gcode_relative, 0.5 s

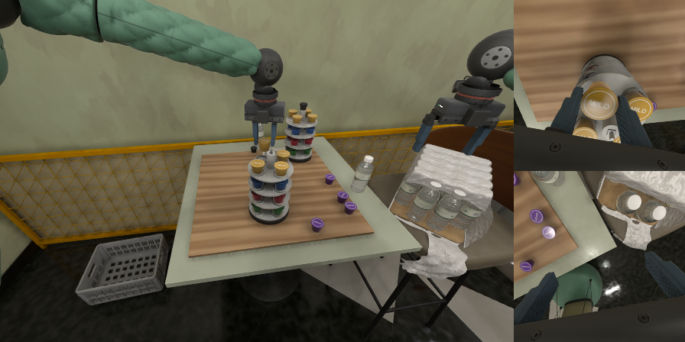R 669 -399 301, 0 0 -100, 0 -100 0, 110. L 721 67 262, 0 0 -100, -7 -100 0, 42. Base. Camera 148 10 566, 80 11 -59, 14 -99 0

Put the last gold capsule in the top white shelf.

T1 G91 G1 X0.5 Y-0.7 Z-0.7
T2 G91 G1 X-12.4 Y2.2 Z-11.4 A0.4 B0.0 C2.4 S37.6
